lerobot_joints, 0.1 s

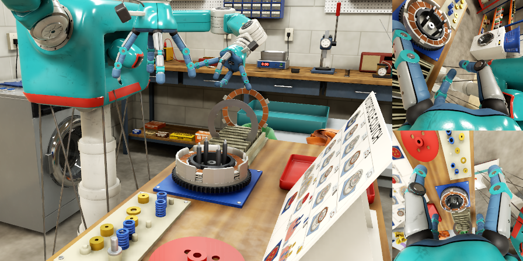R joints 130 92 -124 112 -65 82 93, 383 -405 1150, -1 0 -100, -50 87 1, 126, tips 0 -73 123, 72 0 123, 0 72 123, -72 0 123. L joints 87 39 -81 86 -35 54 -57, 421 -36 1088, -34 -74 -58, 0 -62 78, 12, tips 0 13 123, 96 0 109, 0 -13 123, -96 0 109. Torso joints 507. Base. Camera 657 -1074 1242, -26 92 -28, 96 28 2
{"right_j1.pos": 130.0, "right_j2.pos": 92.4, "right_j3.pos": -123.5, "right_j4.pos": 111.8, "right_j5.pos": -64.9, "right_j6.pos": 82.0, "right_j7.pos": 93.2, "right_grip.pos": 100, "right_thumb_x.pos": 0.0, "right_thumb_y.pos": -72.6, "right_thumb_z.pos": 123.2, "right_index_x.pos": 72.4, "right_index_y.pos": 0.0, "right_index_z.pos": 123.3, "right_middle_x.pos": 0.0, "right_middle_y.pos": 72.4, "right_middle_z.pos": 123.3, "right_ring_x.pos": -72.4, "right_ring_y.pos": 0.0, "right_ring_z.pos": 123.3, "left_j1.pos": 86.6, "left_j2.pos": 38.9, "left_j3.pos": -81.1, "left_j4.pos": 86.3, "left_j5.pos": -35.3, "left_j6.pos": 53.7, "left_j7.pos": -56.9, "left_grip.pos": 10, "left_thumb_x.pos": 0.0, "left_thumb_y.pos": 13.0, "left_thumb_z.pos": 122.8, "left_index_x.pos": 95.9, "left_index_y.pos": 0.0, "left_index_z.pos": 108.9, "left_middle_x.pos": 0.0, "left_middle_y.pos": -12.5, "left_middle_z.pos": 122.7, "left_ring_x.pos": -96.0, "left_ring_y.pos": 0.0, "left_ring_z.pos": 108.6, "t1.pos": 507.0, "forward.pos": 0.0, "left.pos": 0.0, "turn_left.pos": 0.0}

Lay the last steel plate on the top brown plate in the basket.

{"right_j1.pos": 130.0, "right_j2.pos": 92.4, "right_j3.pos": -123.5, "right_j4.pos": 111.8, "right_j5.pos": -64.8, "right_j6.pos": 82.0, "right_j7.pos": 93.2, "right_grip.pos": 100, "right_thumb_x.pos": 0.0, "right_thumb_y.pos": -72.5, "right_thumb_z.pos": 123.2, "right_index_x.pos": 72.3, "right_index_y.pos": 0.0, "right_index_z.pos": 123.3, "right_middle_x.pos": 0.0, "right_middle_y.pos": 72.3, "right_middle_z.pos": 123.3, "right_ring_x.pos": -72.3, "right_ring_y.pos": 0.0, "right_ring_z.pos": 123.3, "left_j1.pos": 94.7, "left_j2.pos": 39.2, "left_j3.pos": -86.9, "left_j4.pos": 86.0, "left_j5.pos": -40.8, "left_j6.pos": 58.4, "left_j7.pos": -51.2, "left_grip.pos": 10, "left_thumb_x.pos": 0.0, "left_thumb_y.pos": 12.2, "left_thumb_z.pos": 122.8, "left_index_x.pos": 97.0, "left_index_y.pos": 0.0, "left_index_z.pos": 108.3, "left_middle_x.pos": 0.0, "left_middle_y.pos": -12.6, "left_middle_z.pos": 122.6, "left_ring_x.pos": -96.2, "left_ring_y.pos": 0.0, "left_ring_z.pos": 108.4, "t1.pos": 507.1, "forward.pos": 0.0, "left.pos": 0.0, "turn_left.pos": 0.0}
